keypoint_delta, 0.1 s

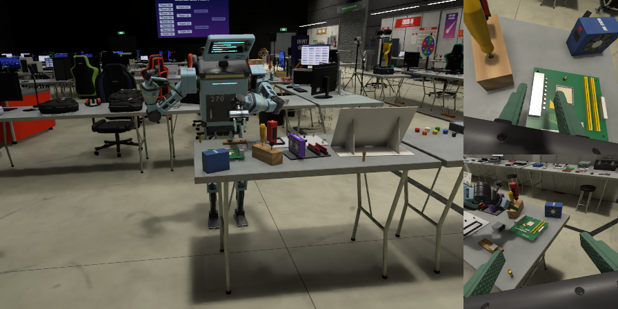R -420 255 2205, 60 36 -72, -71 -18 -68, 110. L 37 466 1922, 4 70 -72, -100 0 -5, 41. Base. Camera 611, -1 30 95, 100 2 0

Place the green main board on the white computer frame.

R500500500 L492534484506501499506502505 B500500500
